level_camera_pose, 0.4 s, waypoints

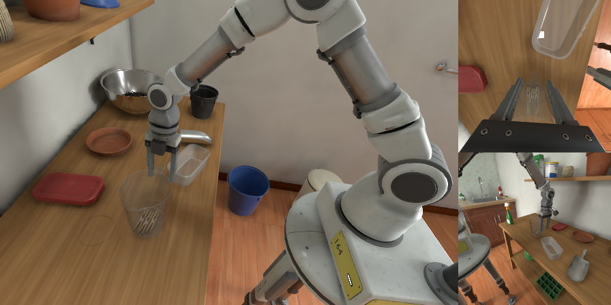R -101 507 476, -2 100 -8, 98 0 -18, 50. Camera 1384, 12 63 77, 98 -18 0
R475627369498600492598500482050

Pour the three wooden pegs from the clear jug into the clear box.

R475627369498600492598500482010
